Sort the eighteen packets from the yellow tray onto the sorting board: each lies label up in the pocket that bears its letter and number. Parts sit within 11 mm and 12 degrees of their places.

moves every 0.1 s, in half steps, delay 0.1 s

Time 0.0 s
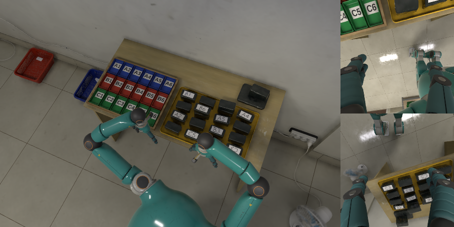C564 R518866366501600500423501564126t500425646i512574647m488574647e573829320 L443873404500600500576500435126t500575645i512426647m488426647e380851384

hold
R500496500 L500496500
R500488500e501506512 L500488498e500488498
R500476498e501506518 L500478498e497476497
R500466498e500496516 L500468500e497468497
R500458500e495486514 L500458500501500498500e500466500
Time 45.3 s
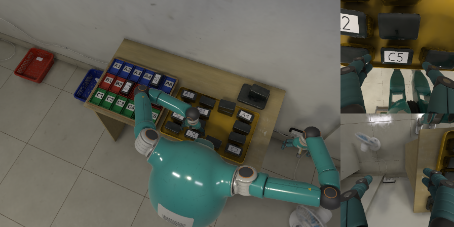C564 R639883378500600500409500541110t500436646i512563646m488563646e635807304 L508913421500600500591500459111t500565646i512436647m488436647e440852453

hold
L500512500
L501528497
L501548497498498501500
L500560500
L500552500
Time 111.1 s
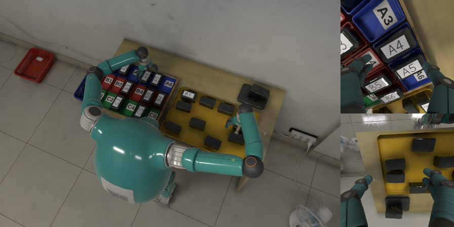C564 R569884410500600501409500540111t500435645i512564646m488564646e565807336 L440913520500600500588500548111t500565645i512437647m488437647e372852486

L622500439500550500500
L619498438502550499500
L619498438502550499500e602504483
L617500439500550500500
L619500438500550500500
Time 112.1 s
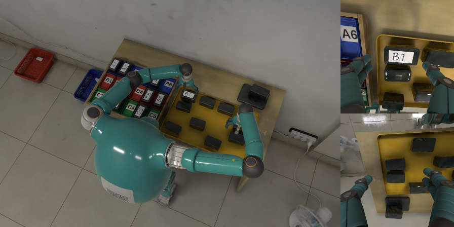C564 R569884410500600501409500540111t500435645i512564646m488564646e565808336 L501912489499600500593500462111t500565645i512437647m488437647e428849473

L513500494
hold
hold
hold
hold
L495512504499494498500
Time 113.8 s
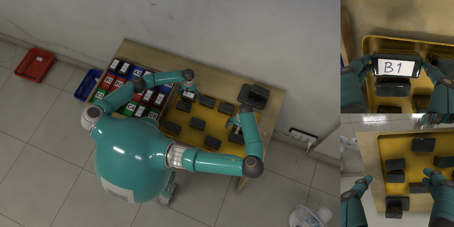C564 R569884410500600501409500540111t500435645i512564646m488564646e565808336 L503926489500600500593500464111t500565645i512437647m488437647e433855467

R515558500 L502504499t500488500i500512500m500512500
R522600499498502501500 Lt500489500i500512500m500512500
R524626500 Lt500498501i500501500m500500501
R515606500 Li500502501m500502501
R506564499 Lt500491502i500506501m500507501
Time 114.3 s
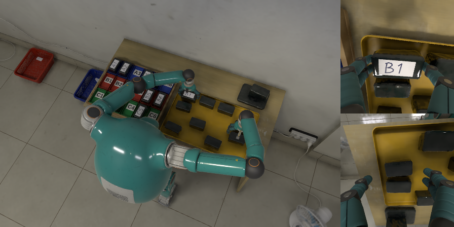C564 R574907410499600499409499541111t500435645i512564646m488564646e569821339 L503927489500600500593500464100t500559645i512443646m488442647e433855467

R503526501 Lt500488502i500511502m500511501
R500508500 L500498500i500510501
L500482500t500486501i500512501m500512501
L497460499m500512500
L484430503500496500500
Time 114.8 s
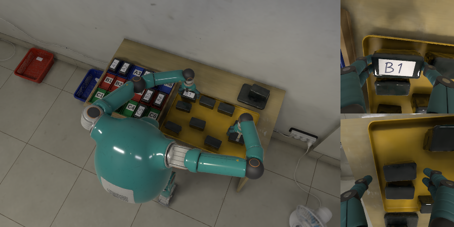C564 R574912410500600500409500541111t500435645i512564646m488564646e570827340 L503924489500600500593500464097t500558646i512444647m488444647e433854468

L465414509500490500500
L435432516500480500500e426488550
L407462522498472501500
L383484528498464501500
L371492531498460501500
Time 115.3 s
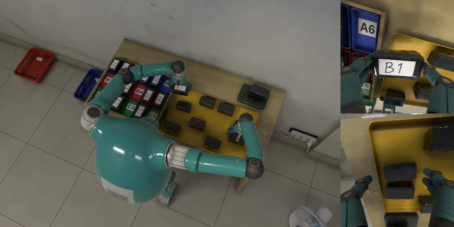C564 R574912410500600500409500541111t500435645i512564646m488564646e570827339 L486908493501600500598499482097t500558646i512444647m488444647e416850480

L370498532498460501500
L370500532498460501500
L370500532498460501500
L370500532499458503500e379504495
L368498533499458503500
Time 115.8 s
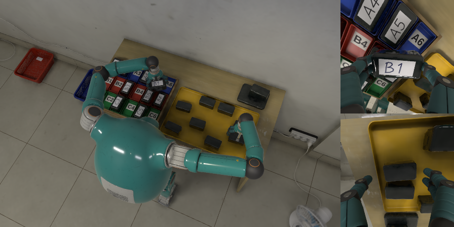C564 R574912410500600500409500541111t500435645i512564646m488564646e570827339 L450907502501600500598499521097t500558646i512444647m488444647e380852486

L370498532498460501500
R500500500 L371498531498460501500
L371500531498460501500
L370498532500458500500
L370498532501458502500
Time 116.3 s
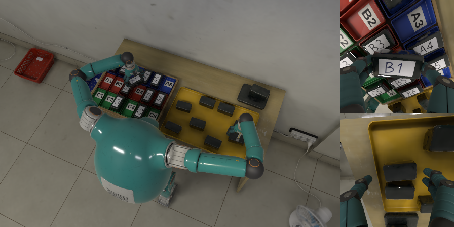C564 R574912410500600500409500541111t500435645i512564646m488564646e570827339 L413907510501600500582499557097t500558646i512444647m488444647e349849480

L370498532498460501500
L372500533498460501500
L374500532498460501500
L380498531500462500500
L402498526501470502500
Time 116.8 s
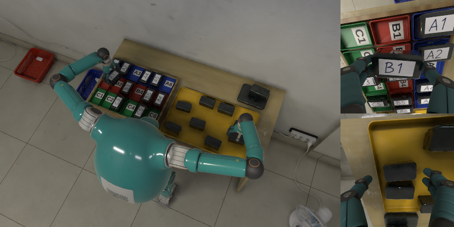C564 R574912410500600500409500541111t500435645i512564646m488564646e570827339 L377906519500600500554500584097t500558646i512444647m488444647e327839467

L431500518501478502500
L461500511500486500500
L483498506
hold
L500500500501500502500
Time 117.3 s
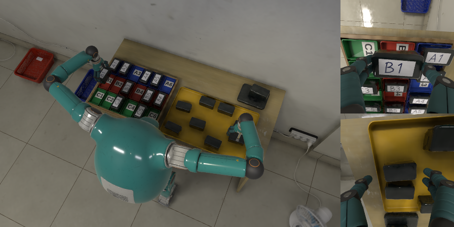C564 R574912410500600500409500541111t500435645i512564646m488564646e570827339 L364906522500600500541500591097t500558646i512444647m488444647e322834462

hold
L502500499500500500500
hold
hold
R497512508500498500500 L500512500
R496528515500494500500 L500530500499498498500
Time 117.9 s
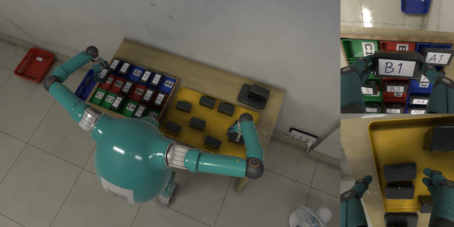C564 R574912410500600500409500541111t500435645i512564646m488564646e570827339 L364906522500600500541500591097t500558646i512444647m488444647e322834462

R498548514500494500500 L500554500
R498558510 L499566503500498500500
R499552503 L500560500
R500534500 L500542500
R500516500 L500522500
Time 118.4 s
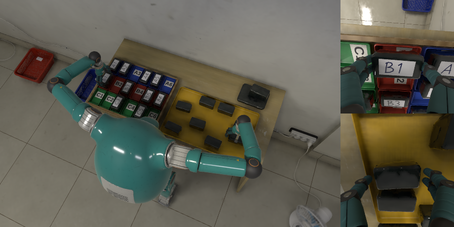C564 R573925413500600500408500538111t500435645i512564646m488564646e571838343 L364921522500600500540500592097t500558646i512444647m488444647e324841463

L500508500
hold
hold
R500500500
hold
hold
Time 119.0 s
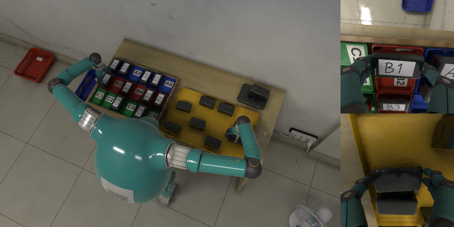C564 R573926413500600500408500538111t500435645i512564646m488564646e571840343 L364923522500600500540500592097t500558646i512444647m488444647e324843463

R500502500t500508500i500491500m500491500 Lt500493501i500506501m500506501
R501504502t500512500i500487500m500487500 Lt500499500i500500501m500500501
Ri500487500m500488500 Lt500501500i500498500m500498500
Rt500507500i500488500m500488500 L500498500t500503500i500497500m500498500
Rt500498501i500498501m500498501 L502480499t500504500i500497500m500497500
Rt500505502i500495501m500495501 L505460498499500498500t500508500i500493500m500492500
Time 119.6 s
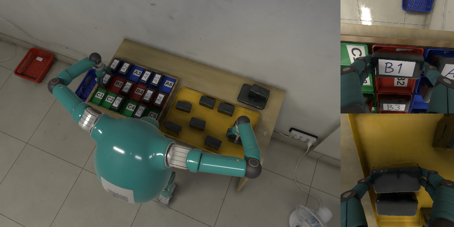C564 R573927413500600500408500538094t500443645i512554646m488554646e571840343 L364923522500600500540500592101t500560646i512442647m488442647e324843463

Rt500512502i500493501m500493501 L519448489500504489500i500492500m500492500
R502498499t500513502i500492501 L541446479499508478500
R500482500500498500500t500516500i500488500m500488500 L569454467498514466500
R498458501 L591464457497518453500
R494420505501502502500i500487500 L602468450497520444500
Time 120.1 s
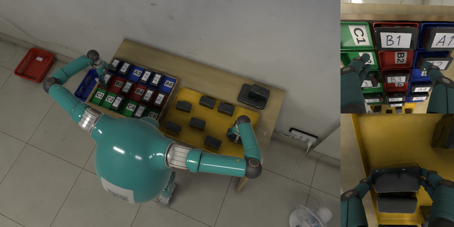C564 R573924413500600500407500538093t500443646i512553647m488553647e571839343 L376909516520598498547492588118t500568646i512433647m488433647e321836460

R486388508501504506500t500514500 L610468447498522442500
R466376522501506517500 L614468447498524442500
R442382537500512529500 L614468447497524440500
R418414552499516542500 L615468449497522440500
R401448564501520552500e509538544 L613470450497522440500
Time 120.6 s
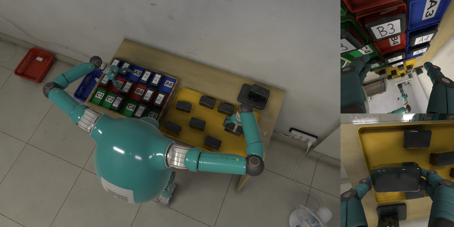C564 R563895419484599501411486544093t500443645i512553647m488553647e571826343 L408900502566574487553465577118t500568646i512433647m488433647e318842457

R393474570500522555500 L615470449497522440500
R390486569500522555500 L616470451497522440500
R389492569503522556500 L615470449498522442500
R389492569503522556500 L613470450498522442500
R388494568501522556500e488572538 L603474456499518448500
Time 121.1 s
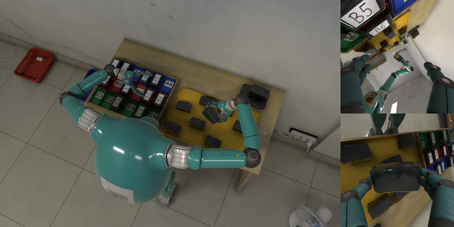C564 R532888438438578510440446559093t500443645i512552647m488553647e572842356 L441891487591527469542439568118t500568646i512433647m488433647e330870457

R390496567503522556500e482574534 L585478464499516459500
R390494569503524556500e475582533 L558486474499510472500
R388494568503524556500e466588533 L539492480500506485500
R387496566502524554500e456594533 L536498482499502494500
R387496566502522554500e444596532 L542498481
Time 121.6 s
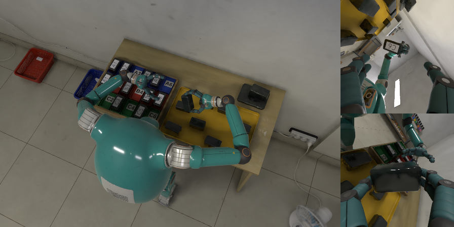C564 R500885457411537526489426566093t500442645i512552647m488553647e566863366 L460886479591501459530430565118t500568646i512433647m488433647e349888456

R400498560502520549500e441590529 L544500480500500500500
R415500551501518541500e440578522 L538500483
R441500535501514528500e454556514 L525502487
R467498519502508514500
R485502507501504506500 L502502499
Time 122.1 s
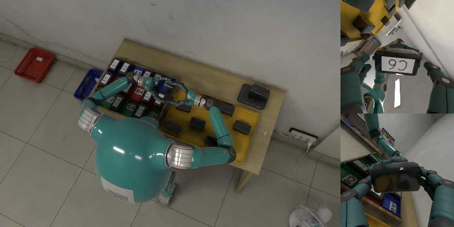C564 R478882470408502540527429565093t500442645i512552647m488553647e551885374 L469886475591500459529429565118t500568646i512433647m488433647e355890458

hold
hold
R500500500
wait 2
L497500499501500497500t500491500i500507500m500508500
L497498499t500488500i500511500m500511500
L498498501501500497500t500489500m500511500
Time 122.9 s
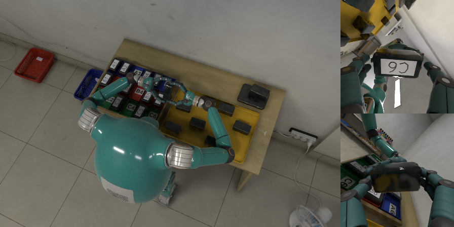C564 R477883471409501541528429564093t500442645i512552647m488553647e550887374 L469886475591500459529429564115t500567646i512434647m488435647e355890457

Lt500493499i500510499m500511499
Lt500495500i500510500m500511500
Lt500508500i500504500m500499500
Lt500500501i500501500m500502500
Lt500493502i500504501m500506501
Lt500487502i500509501m500511501
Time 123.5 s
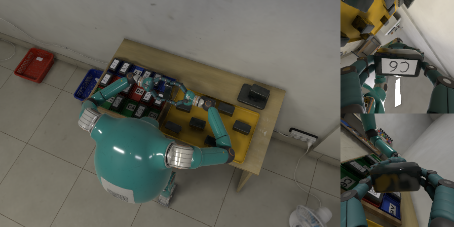C564 R477883471409501541529429564093t500443645i512552647m488553647e550887374 L469886475591499459528428564099t500561646i512446647m488445647e355891457

Lm500511501
Lt500487500i500514500m500515500
Li500513500
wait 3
Rt500508501i500494500m500494500
R502502499t500499500i500499500m500499500
Rt500498500i500501500m500501500
R505500498t500497500i500502500m500502500 L496498502
R519500489t500496500i500503500m500503500 L484498507500502500500
R539502480499500498500t500493500i500508500m500508500 L472500510504504500500
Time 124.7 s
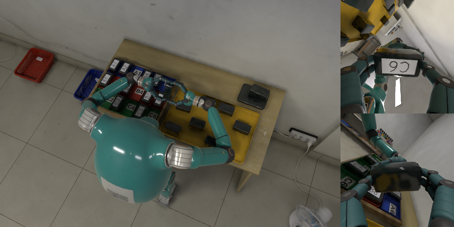C564 R477883471409501541528429564097t500441645i512555646m488555646e550886374 L469886475591499459528428564093t500557646i512447647m488447647e355890457

R562506472500496489500t500495500i500510500m500509500 L474504505513512499500
R583510465499492478500i500506500m500506500e542454472 L479508496523522498500
R597518463496488467500e551434477 L483512490537532499500
R603524461496484456500e552424483 L485516485546540499500
R610526457494482448500t500501500e547418488 L483514481549544498500
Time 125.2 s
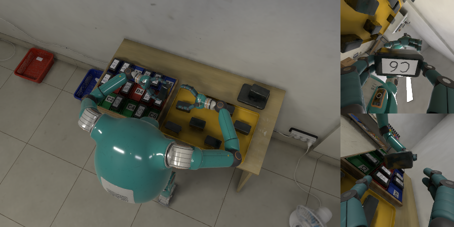C564 R496886463408516536514427567112t500435645i512564647m488564646e558877367 L462888475583507445537419545093t500558646i512448647m488448647e356887461

R617530452494482443500e541418488 L480516480552546499500
R619530452494480443500e533422490 L480514480554548498500
R617534452493480444500 L482516480552548499500
R618532454494480442500 L482514480552546499500
R617532452494480442500 L481514478552546499500
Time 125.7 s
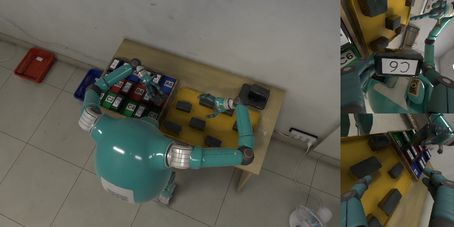C564 R528896450424562519465436568111t500436645i512564647m488564646e569856363 L456893469553539425542411484093t500558646i512448647m488448646e364877472

R614532451494480442500 L480514476552546499500
R612534452494480443500 L482514475552546499500
R615534453494482443500e508458479 L480514476552548499500
R612534452494482443500 L480514476552548499500
R599530458494482448500 L480516474552546499500
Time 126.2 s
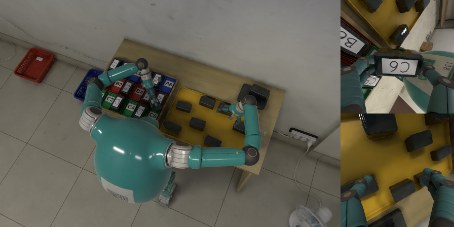C564 R561906436465594505426470560111t500436645i512564647m488564646e572844359 L451897463521575437521433428093t500558646i512448647m488448646e369868479

R581526466497486458500 L480514474551546497500
R555518476498490470500 L480516474551546497500e510472513
R533510485499494483500 L479516472552546499500e511456519
R513504494499498492500 L480514474546542499500e514460516
L482514480539536500500e515478509
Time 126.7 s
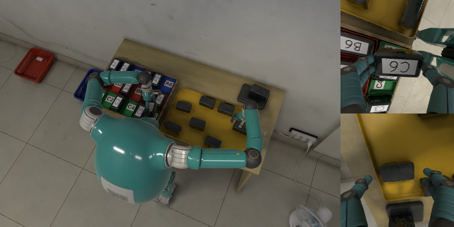C564 R581912428499600500414499551111t500436645i512564647m488564646e572840355 L445902457502597476481477405093t500558646i512448647m488448646e372860483

R498500501500500500500 L486510484528526499500e515480509
L491506491517518499500e509472511
L496502495507508501500e505480506
hold
L500502500500500500500
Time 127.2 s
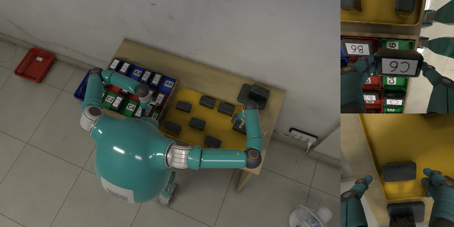C564 R582912428500600499414500551111t500436645i512564647m488564646e572839354 L442904454500600500459500409093t500558646i512448647m488448646e375854485

L500502500
hold
L500498500
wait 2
R501512506502496499500 L506514499
R500526511502490499500 L513530499
